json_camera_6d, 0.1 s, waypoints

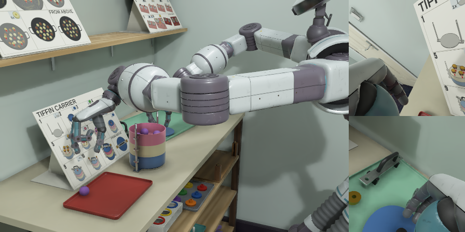R -73 32 1860, -1 96 29, -92 -12 38, 51, tips 21 22 153, 30 93 155, 6 93 155. L -285 104 1252, -3 100 5, 85 0 52, 26, tips 21 -26 153, 22 -91 155, 8 -54 93. Base. Camera 635, 1 -96 -29
{"right": {"position": [-0.073, 0.032, 1.860], "rotation": [-0.403, 0.258, -0.878, -0.915, -0.125, 0.383], "gripper": 0.051, "thumb": [0.021, 0.022, 0.153], "index": [0.030, 0.093, 0.155], "middle": [0.006, 0.093, 0.155]}, "left": {"position": [-0.285, 0.104, 1.252], "rotation": [-0.520, -0.059, 0.852, 0.854, -0.004, 0.521], "gripper": 0.026, "thumb": [0.021, -0.026, 0.153], "index": [0.022, -0.091, 0.155], "middle": [0.008, -0.054, 0.093]}, "base": [0.000, 0.000, 0.000]}

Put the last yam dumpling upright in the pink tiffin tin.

{"right": {"position": [-0.073, 0.032, 1.860], "rotation": [-0.405, 0.260, -0.877, -0.914, -0.124, 0.386], "gripper": 0.050, "thumb": [0.021, 0.023, 0.153], "index": [0.030, 0.093, 0.155], "middle": [0.006, 0.093, 0.154]}, "left": {"position": [-0.297, 0.163, 1.251], "rotation": [-0.753, -0.019, 0.657, 0.657, -0.043, 0.752], "gripper": 0.026, "thumb": [0.021, -0.025, 0.153], "index": [0.022, -0.090, 0.154], "middle": [0.009, -0.054, 0.092]}, "base": [0.000, 0.000, 0.000]}
